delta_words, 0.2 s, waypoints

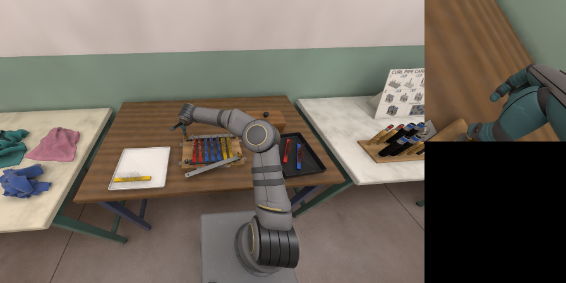R -151 577 565, 1 100 0, -41 1 91, 26, tips 17 12 105, 13 64 106, 6 37 62. Base. Head -4 50. Camera 636, 0 77 64, 100 0 0

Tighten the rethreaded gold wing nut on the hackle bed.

R right 23 down 1 near 3 tipaway 0 close 7t497507499i500500500m500500500 B500500500 E500500
